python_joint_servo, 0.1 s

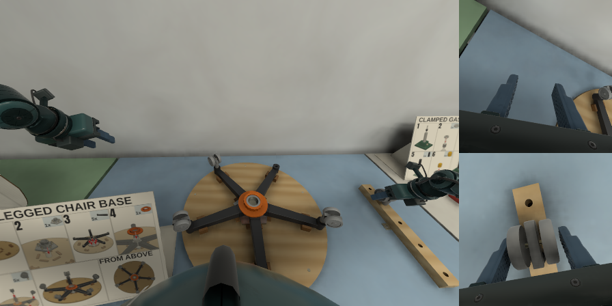R joints 69 79 -100 62 -66 39 -26, 450 -634 53, 40 0 -92, -2 -100 -1, 63. L joints 95 79 -86 113 73 -67 51, 512 379 307, 61 0 -79, 19 -97 15, 48. Torso joints 424. Base. Camera 114 -3 582, 77 -3 -64, -4 -100 0
right.servo_j([1.203, 1.374, -1.753, 1.090, -1.160, 0.674, -0.448])
right.gripper.move(0.063)
left.servo_j([1.662, 1.380, -1.499, 1.968, 1.275, -1.170, 0.886])
left.gripper.move(0.048)
torso.move(0.424)
base.move(0.000, 0.000, 0.000)

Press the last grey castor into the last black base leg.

right.servo_j([1.203, 1.374, -1.754, 1.090, -1.161, 0.673, -0.447])
